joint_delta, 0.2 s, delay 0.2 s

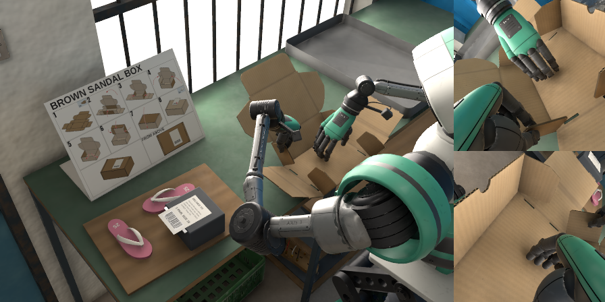R joints 30 55 -38 111 80 -72 -56, 408 -183 843, 9 -11 -99, 1 99 -11, 70, tips 15 4 125, 21 89 126, 4 89 125, -12 90 122, -27 92 108. L joints 52 23 -51 93 69 -75 -40, 476 -21 901, 10 2 -100, -2 100 2, 0, tips 15 -39 124, 17 -51 125, 6 -43 72, -10 -40 64, -21 -39 58. Torso joints 278. Base. Camera -190 792 1867, 54 -48 -69, -66 -75 1

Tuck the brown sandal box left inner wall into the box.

R502494487495478498507505t500500500i501509499m500500500r500500500l500501499 L470531487582449523533501t505468483i507532480m500500495r500500495l500500496 B500500500
